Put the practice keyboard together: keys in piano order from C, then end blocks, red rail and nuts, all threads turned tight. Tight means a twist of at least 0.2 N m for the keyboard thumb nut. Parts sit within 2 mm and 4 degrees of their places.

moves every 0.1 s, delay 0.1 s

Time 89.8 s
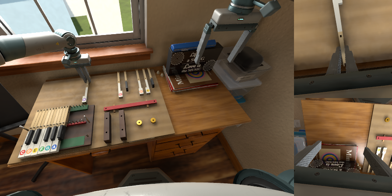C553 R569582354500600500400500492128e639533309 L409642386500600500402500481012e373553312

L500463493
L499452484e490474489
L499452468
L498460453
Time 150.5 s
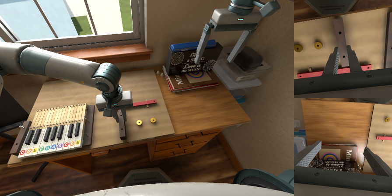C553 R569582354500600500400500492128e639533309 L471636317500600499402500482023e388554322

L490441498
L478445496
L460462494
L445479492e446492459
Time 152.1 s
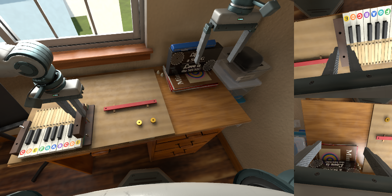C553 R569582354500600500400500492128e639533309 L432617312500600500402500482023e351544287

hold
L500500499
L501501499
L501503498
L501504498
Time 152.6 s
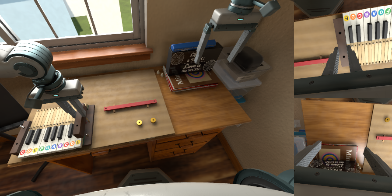C553 R569582354500600500400500492128e639533309 L432618312500600500402500482023e351544287

L500504498
L500505499499500501500
L501506500498500501500
L501506501497500501500
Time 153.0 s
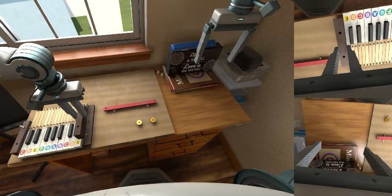C553 R569582354500600500400500492128e639533309 L432619312500600500402500482023e352545287

L501506501498500501500
L501505500
L500505500
L500505500
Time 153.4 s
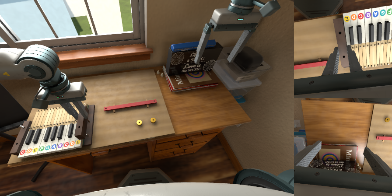C553 R569582354500600500400500492128e639533309 L432621312498600497402498482023e353546289

L500505500
L500505500502500499500
L499505499
L499505499503500498500
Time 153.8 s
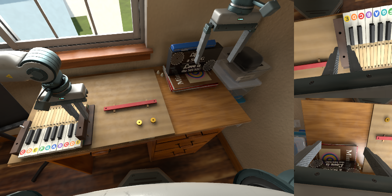C553 R569582354500600500400500492128e639533310 L432623312498600497402498482023e353547290

L499505499
L500505499
L500506499
L500506499
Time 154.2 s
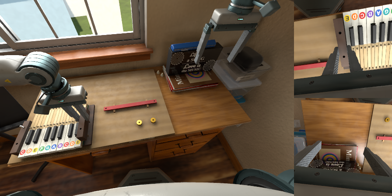C553 R569582354500600500400500492128e639533310 L432625312500600499402500482023e352549288

L500506499
L500506499
L500507499
L500507499
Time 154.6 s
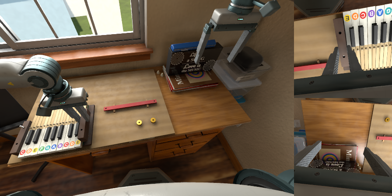C553 R569582354500600500400500492128e639533309 L432627312500600500402500482023e351550288

L500506499
L500506499
L500506499
L500506499
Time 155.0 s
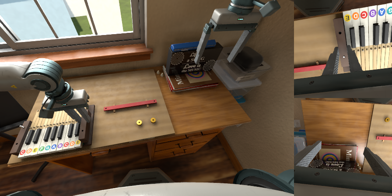C553 R569582354500600500400500492128e639533309 L432630312500600500402500482023e352552288

L500506499
L500506499
L500506499
L500506499
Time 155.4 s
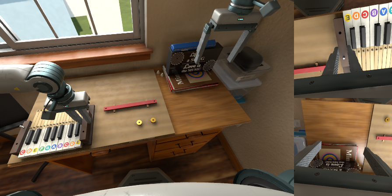C553 R569582354500600500400500492128e639533309 L432632312500600500402500482023e352553288

L500505499
L500503499
hold
hold
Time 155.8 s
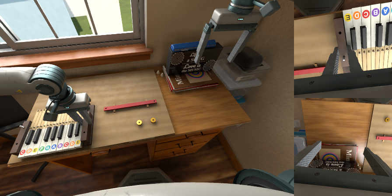C553 R569582354500600500400500492128e639533309 L432634312500600500402500482023e352555288

hold
L500500499501500500510
L500500499501500500506e501496501
L500500499e501498501
Le501499501
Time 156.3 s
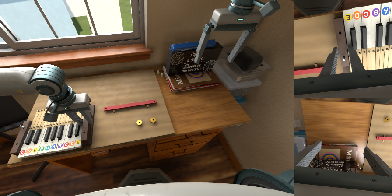C553 R569582354500600500400500492128e639533309 L432634312500600500402500482029e352555288

L500499499
L500490499
L500480500500499500500
L504469502500497500500
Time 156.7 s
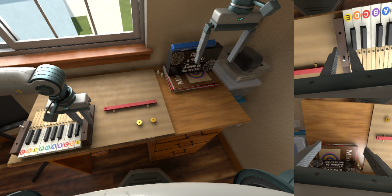C553 R569581354500600500400500492128e639533309 L432634312500600500402500482029e352554288

L510465504500494500509
L517472508500489500500e513480518
L522484511500483500500
L526494514500478500500
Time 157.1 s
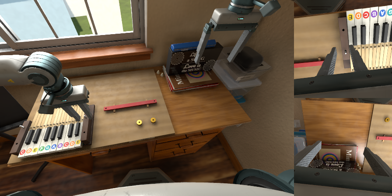C553 R569581354500600500400500492128e639533310 L435624313500600501403500476038e353548290

L529499515499476500500
L531501516500475500500
L532501517500475500500
L532501517500475499500
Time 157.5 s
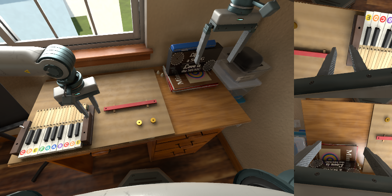C553 R569582354500600500400500492128e639533309 L443623318500600500412500453038e361547300

L532501517500475499500
L532501517501475499500e529499526
L532501517501475500500
L532501517501475500500
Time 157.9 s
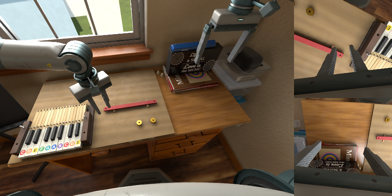C553 R569582354500600500400500492128e639533309 L454624324500600499429500430038e371547310

L532501517500475500500
L532501517500475499500
L532501517501476499500
L532501516501476499500
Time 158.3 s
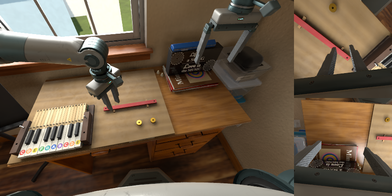C553 R569582354500600500400500492128e638533309 L464624330499600499451499413038e381546318

L532501516501476500500
L531502516500475500500e533501518
L531502517500475500500e533500517
L531502517500475499500e532500515
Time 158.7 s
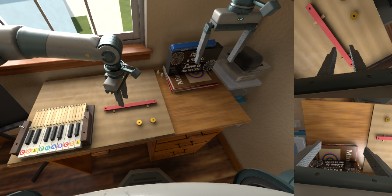C553 R569582354500600500400500492128e638533309 L475625336500600500477500403038e392547324

L530501516501475499500
L526501514501477500500
L520503511501479500500
L516512508501485500500
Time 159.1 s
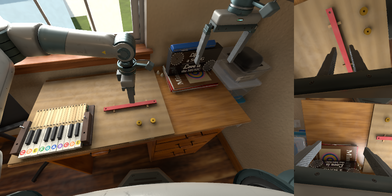C553 R569582354500600500400500492128e638533309 L485626341500600500505500400038e402547328

L512524506
L508531504
L504531502
L501522500
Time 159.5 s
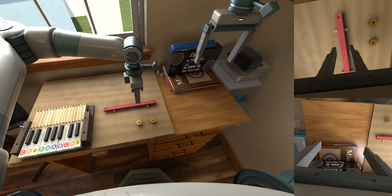C553 R569582354500600500400500492128e638533309 L489632344499600500518500402038e407551331

L500512499
hold
hold
hold
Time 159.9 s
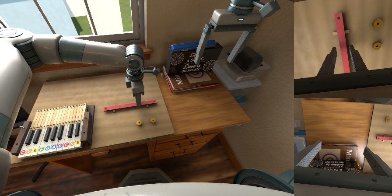C553 R569582354500600500400500492128e638533309 L490638344500600500518500402038e408555331

L499505498
L498510498499500499500
L498515498
L499516498
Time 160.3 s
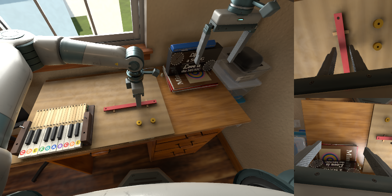C553 R569582354500600500400500492128e638533309 L490640344500600500518500402038e407556331

L499512498
hold
hold
L499499499501500500474
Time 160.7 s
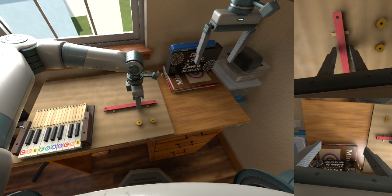C553 R569582354500600500400500492128e638533309 L490644344500600499518499402038e407559331

hold
hold
L500499499500500500500
L500498499
L500490499
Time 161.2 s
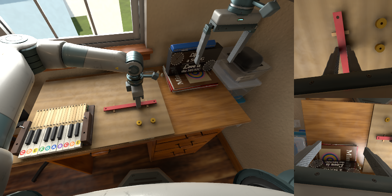C553 R569582354500600500400500492128e638533309 L490644344500600500518500402021e407559331

L499478499
L499461499
L497448499e496467498
L486446494e485464493
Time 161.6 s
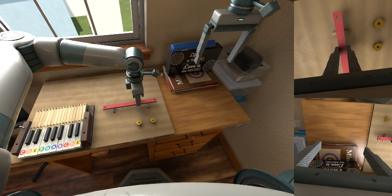C553 R569582354500600500400500492128e638533309 L490638344500600500518500402021e407556331

L472452488
L456469482
L445483477
L437494474
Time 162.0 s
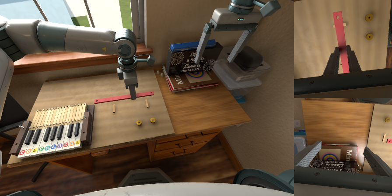C553 R569582354500600500400500492128e638533309 L483622341501600500518500402021e399545327

L435498473
L435499473
L435500473e441501456
L435500473e443502452
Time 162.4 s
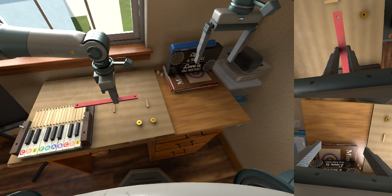C553 R569581354500600500400500492128e639533309 L463621333501600500518500402021e380545316

L435500473e446501448
L436500473
L436499473
L436499473
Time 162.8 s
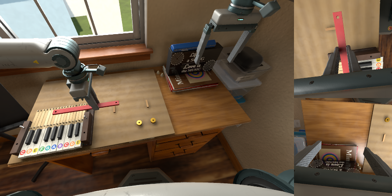C553 R569582354500600500400500492128e639533309 L442621325501600500518500402021e361546299

L436499473
L438499474
L444501477e470505437
L458506482
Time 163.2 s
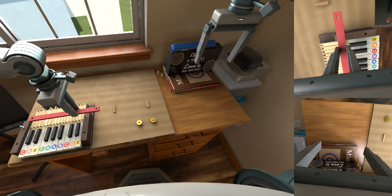C553 R569582354500600500400500492128e639533309 L421621317501600500518500402021e346548277

L473512488
L487511494
hold
hold
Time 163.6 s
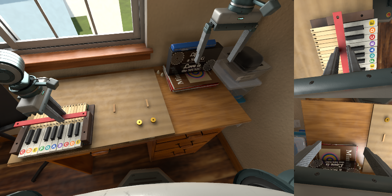C553 R569581354500600500400500492128e639533310 L410624313501600500518500402021e340550264

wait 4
L501499499
hold
hold
L501500499
L501501499
L501503499
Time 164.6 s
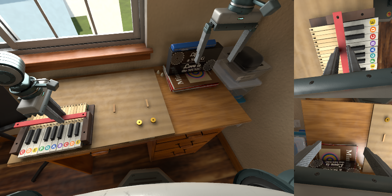C553 R569581354500600500400500492128e639533309 L410624312500600500518500402021e340550264

L501504499500500501500
L500504499501499502500
L501504499503500503500
L501506499504500504500
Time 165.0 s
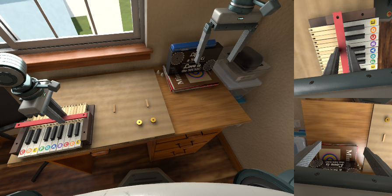C553 R569581354500600500400500492128e639533310 L410626312500600500518500402021e340551265

L502505499504500504500
L502505498504500503500
L502505498
L501506498
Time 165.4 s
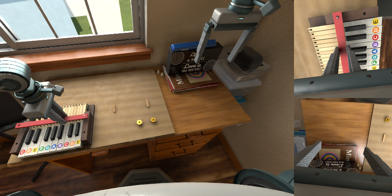C553 R569581354500600500400500492128e639533310 L410628312495600504518505402021e341551266

L501506498500500499500
L501505498500500497500
L501503498500500496500
L501503498499500496500
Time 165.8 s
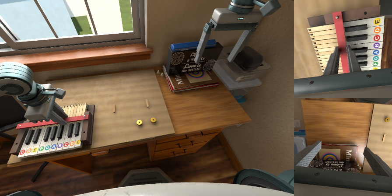C553 R569581354500600500400500492128e639533309 L410629312495600506518507402021e341552266

L500502499495500497500
L501502499494500497500
hold
hold
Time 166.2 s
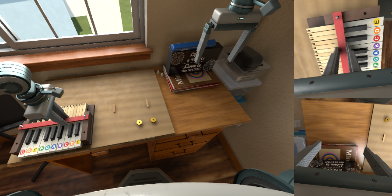C553 R569581354500600500400500492128e639533310 L410630312499600502518502402021e340553264

L501500499499499500500
hold
hold
L500499499500500500500
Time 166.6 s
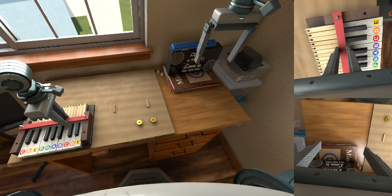C553 R569581354500600500400500492128e639533310 L410631312500600500518500402021e340553265

hold
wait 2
L501499499500500500510
L501499499500500500509
hold
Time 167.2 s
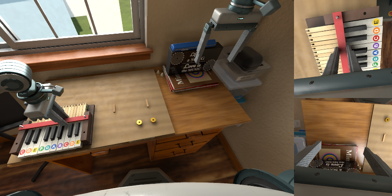C553 R569581354500600500400500492128e639533309 L410631312500600500518500402031e340553265

hold
hold
L500491499
L501481499
L507475500500496500500
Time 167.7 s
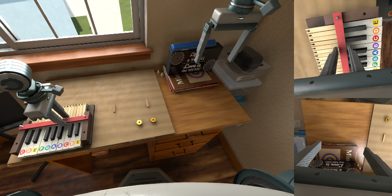C553 R569581354500600500400500492128e639533309 L410630312500600500518500402030e340553265

L516475500500491500510
L527483501500484500500
L536491501500479500500
L542497501500476500500e521493545
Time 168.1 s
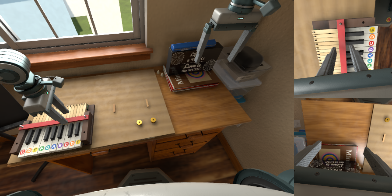C553 R569581354500600500400500492128e639533310 L415623313500600500529500404040e342550269

L544500501500475500500e525493548
L545501501500475500500e528493549
L545501501500475500500
L545501502500475500500
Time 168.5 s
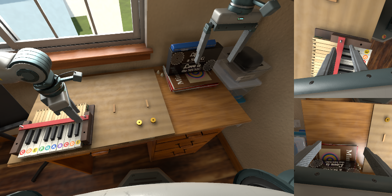C553 R569581354500600500400500492128e639533309 L429623313499600500554500416040e349547283

L545501502500475499500
L544501502500475499500
L544501501501474499500e537499541
L544501501500474500500e540497541
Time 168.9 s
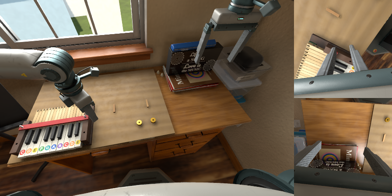C553 R569581354500600500400500492128e639533309 L444623314500600500576500434040e360547298

L545501501500474500500e540496539
L545501501500475499500
L545501501501475499500
L544501501501475499500
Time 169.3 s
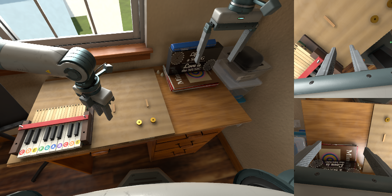C553 R569581354500600500400500492128e638533309 L458623315500600500591500459040e373545311

L544502501500475500500
L544501501500475500500
L544501501500474500500
L544501501500474499500e544501523
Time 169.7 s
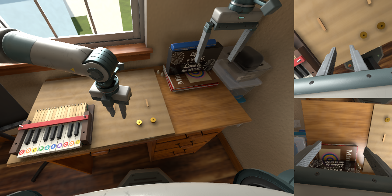C553 R569581354500600500400500492128e638533309 L473624316499600500599501486040e388545322

L543501501501474499500e544499520
L539503501501476499500
L533505500500478499500
L525514500500484499500
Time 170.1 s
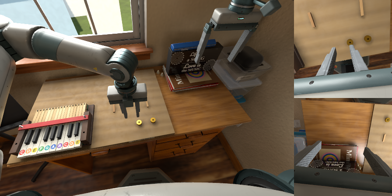C553 R569581354500600500400500492128e638533309 L486625316500600500599500514040e402545329

L517525500
L510532499
L505532499
L501524499
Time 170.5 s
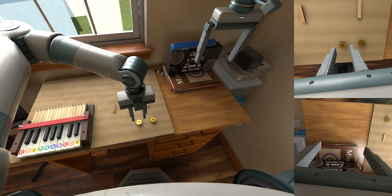C553 R569581354500600500400500492128e638533309 L492632316500600500597500525040e410550332

hold
L499505499
hold
hold
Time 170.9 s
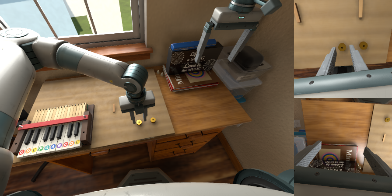C553 R569581354500600500400500492128e638533309 L492637316500600500597500525040e410555332

hold
hold
hold
L498499499
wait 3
L498506499
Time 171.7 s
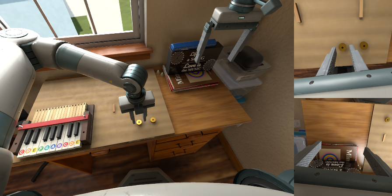C553 R569581354500600500400500492128e638533309 L492637316500600500597500525040e410555332

L498512499500499501500
L497518499
L498518499e503512500
L499513499e501508500
